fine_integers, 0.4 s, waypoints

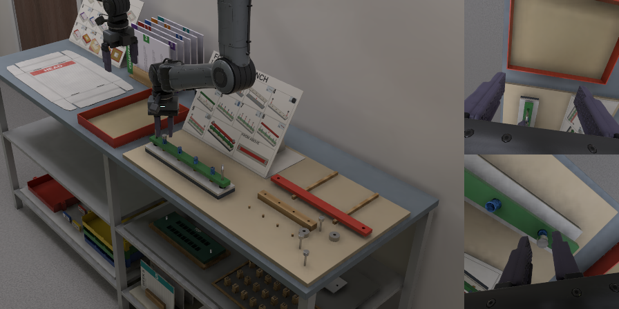R 31 45 109, 0 0 -100, -73 69 0, 29. L 40 291 266, 0 0 -100, 100 0 0, 94. Base. Camera -1023 -1422 1145, 58 62 -53, 74 -67 2
3089,4525,10917,12404,-28799,37,2929,4010,29120,26578,22212,22182,10,9400,0,0,0

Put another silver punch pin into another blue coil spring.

5316,-10001,15144,12412,-28863,36,2952,4036,29092,26580,22212,22182,10,9400,3,6,5
